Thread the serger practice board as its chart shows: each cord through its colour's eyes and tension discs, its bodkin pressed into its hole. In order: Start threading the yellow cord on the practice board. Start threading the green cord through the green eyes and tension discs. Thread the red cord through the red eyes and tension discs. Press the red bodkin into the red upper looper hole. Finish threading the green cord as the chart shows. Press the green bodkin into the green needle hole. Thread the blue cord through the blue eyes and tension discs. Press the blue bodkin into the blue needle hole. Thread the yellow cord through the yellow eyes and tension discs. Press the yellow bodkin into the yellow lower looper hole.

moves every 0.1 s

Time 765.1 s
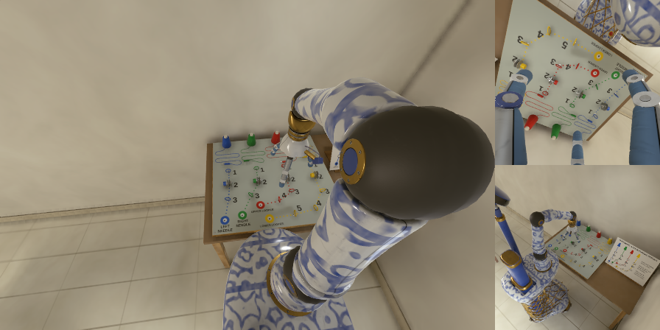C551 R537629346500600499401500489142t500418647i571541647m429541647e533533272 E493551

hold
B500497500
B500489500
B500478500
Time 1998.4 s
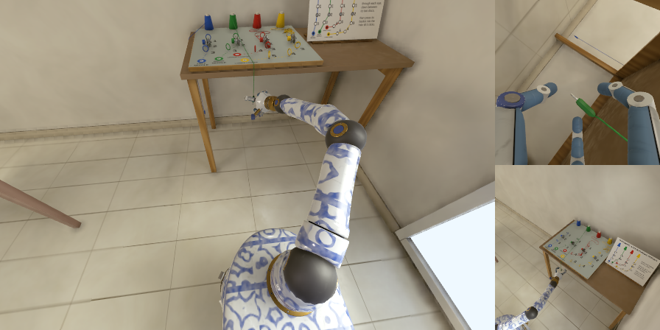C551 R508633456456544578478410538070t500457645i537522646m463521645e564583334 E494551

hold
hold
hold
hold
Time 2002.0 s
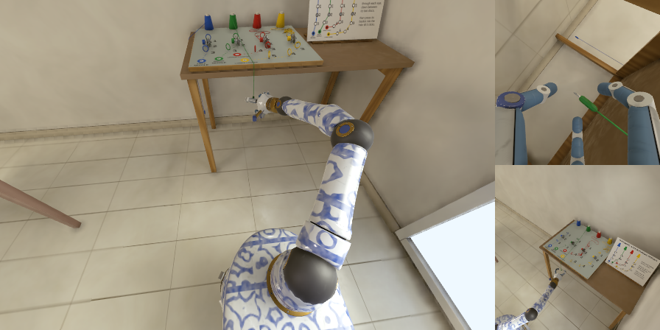C551 R510633453456544578478410538070t500457645i537521646m463521645e566581332 E494551

R503497495499501500500t500507492i493496490m507496490
R500494499t500511489i490494488m510494488
R498494500498501499500t500512490i491494490m510495490
R499493501498502499500i491495495m509495495
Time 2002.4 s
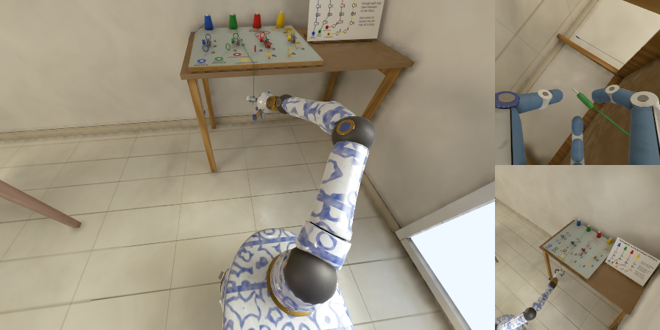C551 R510631452458546578478411540045t500470634i526515634m474515633e565578331 E494551

R499493501498502499500i493496499m507496499
R498493501498501499500t500502500i495497500
R499493501498502499500t500503500
R499494501498502499500t500497501i498499499m501499499
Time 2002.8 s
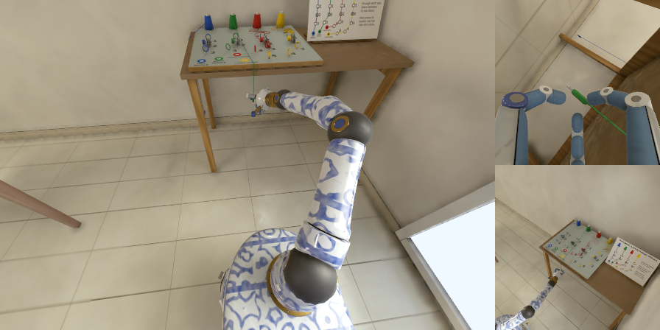C551 R510628453460549578478413544033t500474633i521512633m480512633e561574330 E494551

R498493501498501499500t500500499i497498498m503498498
R499493501498502499500t500503500i499500500m501500500
R499493500498502499500t500504498i498499499m502499499
R499492500499502499500t500503499
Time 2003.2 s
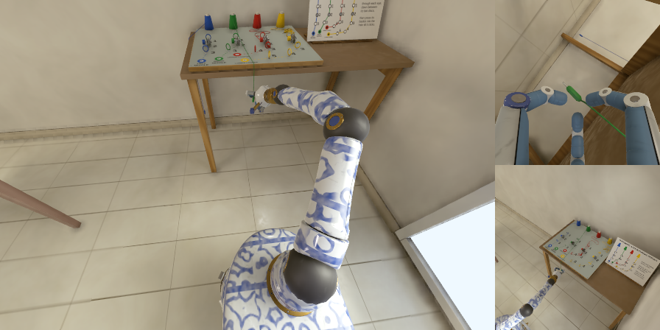C551 R510625453463551578478414546030t500475632i519511632m481511632e557571330 E494551

R498493501499501499500t500502500i501501501m499500501
R498494501498501499500
R500496501i502501501
Ri501500500
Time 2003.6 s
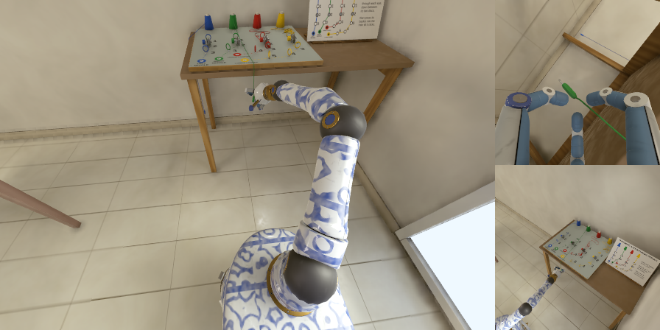C551 R509623453465553577478415548030t500477633i520512633m480511633e554570330 E494551

hold
hold
hold
R500499500
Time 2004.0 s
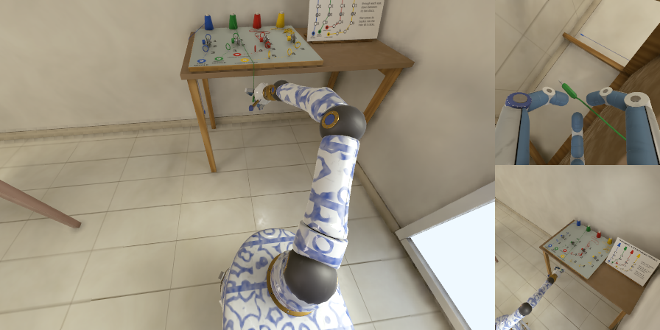C551 R509623453465553577478415548030t500477633i520511633m480511633e554570330 E494551

R499498502
R498497504
R498497505
R498496504
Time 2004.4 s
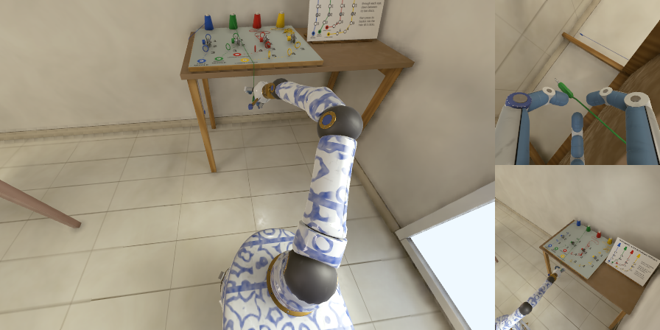C551 R508622455465553577478415548030t500477633i520511633m480511633e553570331 E494551

R498496504
R498496505
R498496505
R498496505
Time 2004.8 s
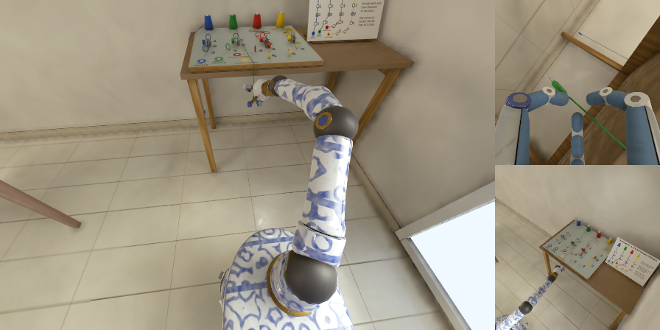C551 R507620457465553577478415548030t500477633i520511633m480511633e552572332 E494551

R498497505
R498497504
R499497502
hold
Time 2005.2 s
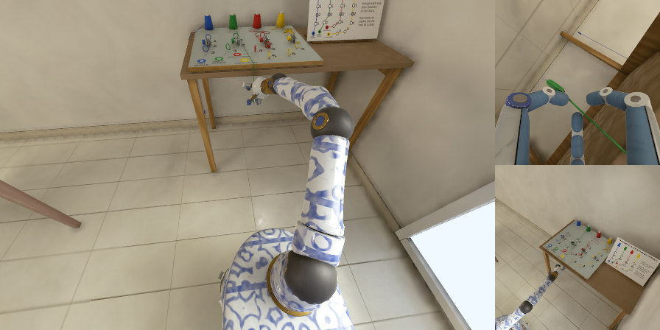C551 R507619459465553577478415548030t500477633i520511633m480511633e550573333 E494551

hold
Rt500503500i497499500m503499500
Rt500505500i495498500m505498500
Rt500505500
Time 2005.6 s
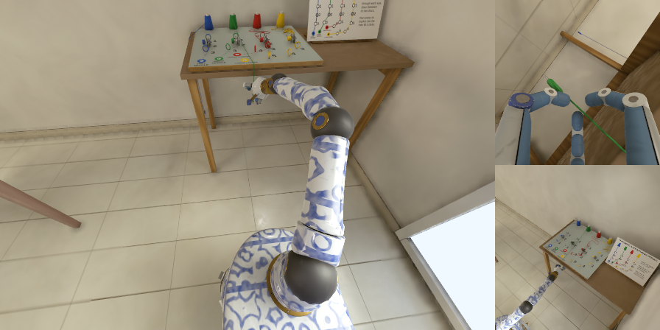C551 R507619459465553577478415548024t500480633i517510633m483510633e550573333 E494551

Rt500504500i496497500m505497500
Rt500503500i496497500m505497500
Rt500504500i496497500m505497500
Rt500504500i495497500m505497500
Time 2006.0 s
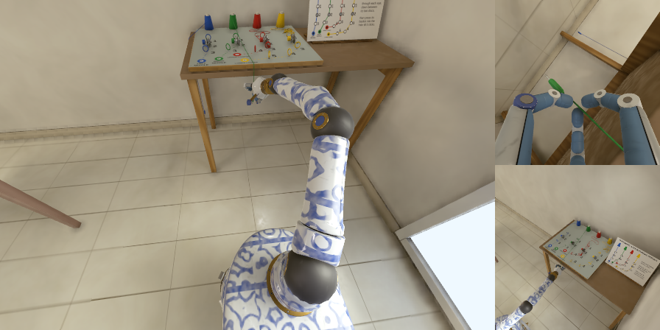C551 R507619459465553577478415548013t500485633i513507633m489507633e550573333 E494551

Rt500504500i495498500
Rt500504500i497498500
Rt500502499i497499498m503498498
Rt500502500i499499500m500500499
